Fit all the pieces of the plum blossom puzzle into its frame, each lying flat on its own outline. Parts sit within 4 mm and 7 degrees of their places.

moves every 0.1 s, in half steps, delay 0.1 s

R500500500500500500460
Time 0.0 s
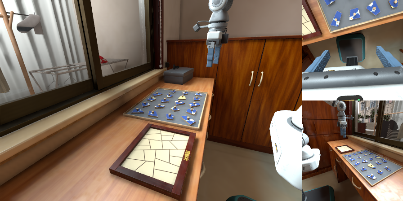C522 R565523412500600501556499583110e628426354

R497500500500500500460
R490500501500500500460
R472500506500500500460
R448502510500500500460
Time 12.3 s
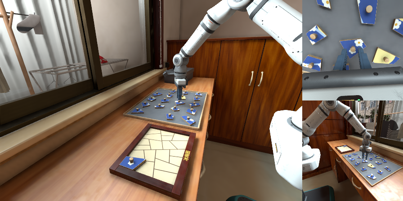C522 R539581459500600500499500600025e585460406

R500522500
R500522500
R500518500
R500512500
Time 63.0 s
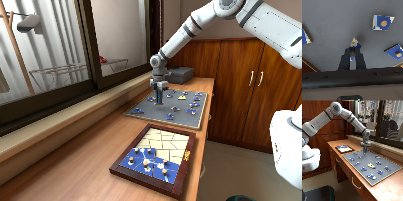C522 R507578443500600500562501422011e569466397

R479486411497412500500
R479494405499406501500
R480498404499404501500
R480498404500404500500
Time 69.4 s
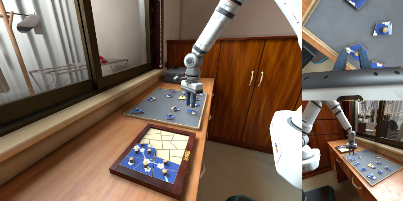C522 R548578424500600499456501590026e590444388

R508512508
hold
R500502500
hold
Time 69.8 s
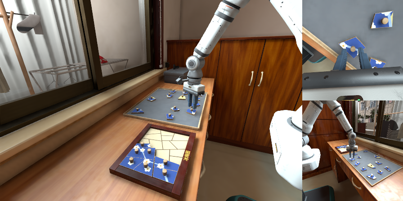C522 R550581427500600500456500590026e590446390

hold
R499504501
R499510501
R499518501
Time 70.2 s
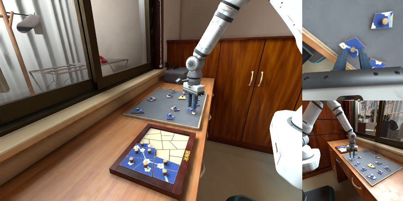C522 R550581427500600500456500590026e589446391

R500520500
R500518500
R500514500
R500508500
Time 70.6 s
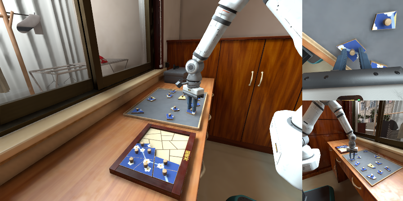C522 R550585427500600500456500590026e588448392

hold
hold
R500500500500500500474
hold
hold
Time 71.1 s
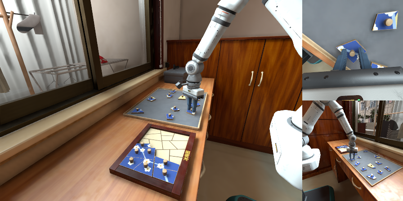C522 R550586427500600500456500590026e587449393

hold
hold
hold
R500498500
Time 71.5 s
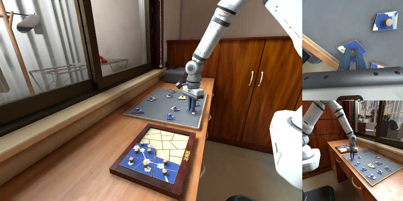C522 R550586428500600500456500590011e587449393

R500490500
R499480499
R494468489
R487460476500498500500
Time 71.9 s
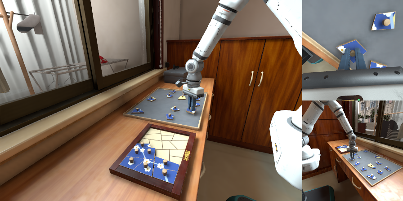C522 R550583427500600500456500590011e588448392

R472458449500494500500
R456462422500490500500
R442474397500488500500
R433484383500486500500
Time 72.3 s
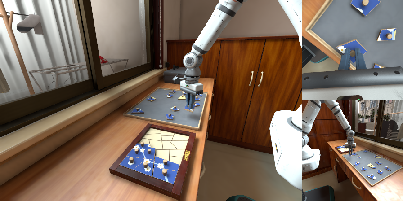C522 R543576416500600500452500588011e589443384

R431494374499484501500
R428498371499484501500
R428500371499486501500
R428500371499486499500
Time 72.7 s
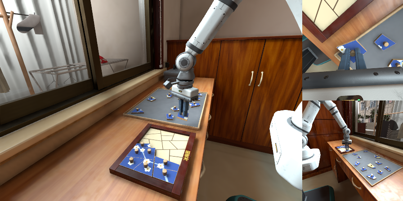C522 R529574390500600501443499582011e584442371

R426502373497484500500
R428502374499484501500
R431500377499484501500
R433500383499486501500
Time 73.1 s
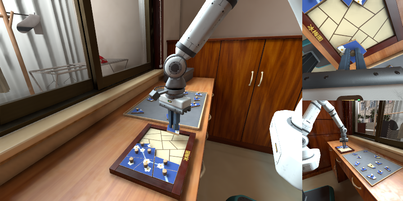C522 R515574365500600501435499576011e576444358

R445508405497490500500
R460516432500492500500
R477522463
R490526484499498501500
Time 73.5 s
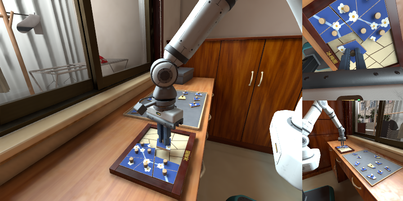C522 R505576347500600501429500571011e569449349

R497524497
R500518500
R500510500
hold
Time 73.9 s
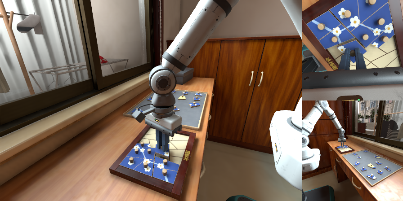C522 R504581346500600500429500571011e566452348

hold
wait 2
R500502500
R500504500
R500508500
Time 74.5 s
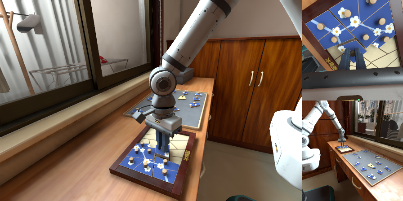C522 R504581346500600500429500571011e566452348

R500510500
R500510500
R499508499
R499506499
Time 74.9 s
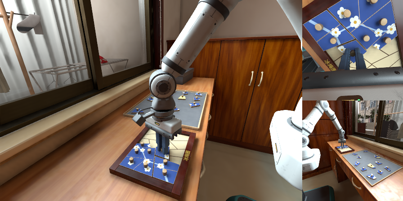C522 R504583346500600500429500571011e565453348

R499506499
hold
hold
R501502499500500500515
hold
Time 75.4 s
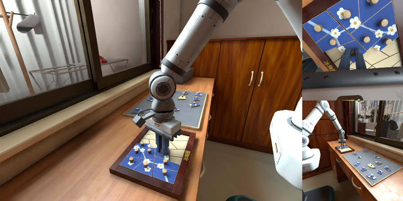C522 R504584346500600500429500571011e564454348

hold
R500500500
R500498500
R500490500
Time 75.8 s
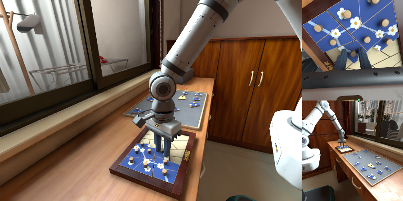C522 R504584346500600500429500571026e564454348

R501480501
R504470510
R507464524
R517468551
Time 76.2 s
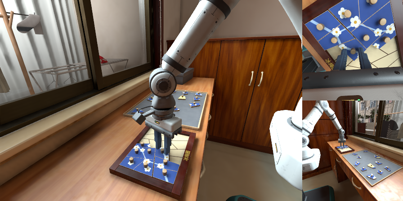C522 R504581347500600500429500571026e566452348

R527476578
R538488603
R541496617
R544500626
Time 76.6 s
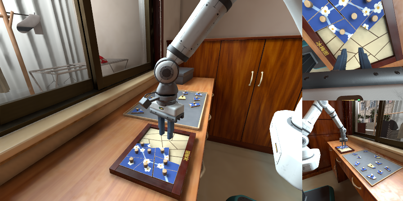C522 R509576361500600500429500571026e571448355

R544500626
R544498626
R545500627
R545500627
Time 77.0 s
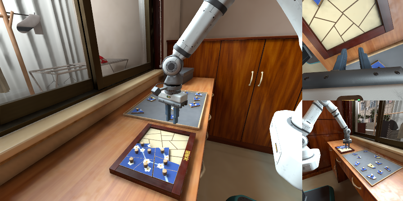C522 R518576386500600499429500571026e576446368

R545500627
R544500626
R543500627
R543500627500498500500
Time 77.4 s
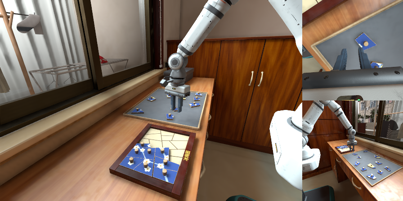C522 R527576412500600500429500571026e580447381

R543500627
R545500627
R544500626
R544500626
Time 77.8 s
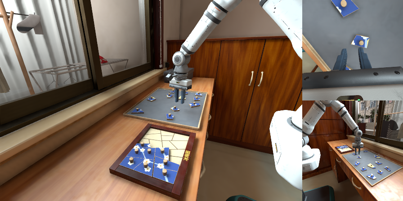C522 R536576438500600499429500570026e585451394

R543500627
R544498629
R545498627
R544500626
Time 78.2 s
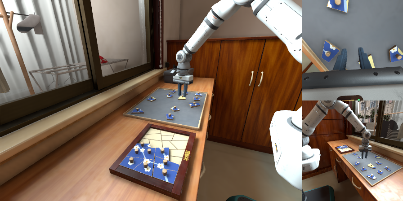C522 R545576463500600499429501570026e589457407

R544502626
R543504624
R541506617
R533514595
